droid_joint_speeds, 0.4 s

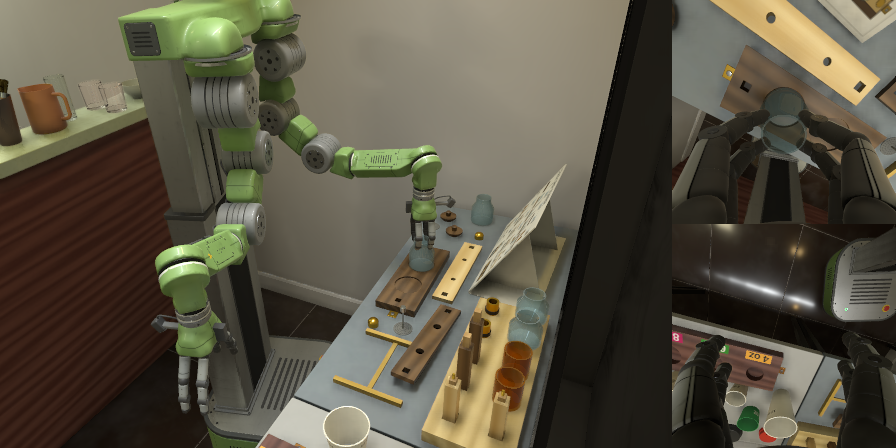R joints 87 -28 59 81 120 148 -57, 100 -533 149, 0 0 -100, 0 100 0, 126, tips 18 -74 147, 18 74 147, -18 74 147, -18 -74 147. L joints -13 -10 50 59 138 122 -106, 481 102 73, 0 0 -100, 22 -98 0, 30, tips 19 23 146, 18 -23 146, -18 -23 146, -18 23 146. Torso joints 736. Base. Camera 509 -1145 878, -19 84 -51, 98 19 -6

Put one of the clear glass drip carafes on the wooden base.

[0.00, 0.00, 0.00, 0.00, 0.00, 0.00, 0.00, 0.00, 0.000, 0.000, 0.000, 0.000, 0.000, 0.000, 0.000, 0.000, 0.000, 0.000, 0.000, 0.000, 0.00, 0.00, 0.01, 0.00, 0.00, 0.01, 0.00, 0.60, 0.002, 0.054, 0.008, -0.001, -0.064, 0.012, -0.001, -0.064, 0.012, -0.001, 0.065, 0.011, 0.000, 0.000, 0.000, 0.000]
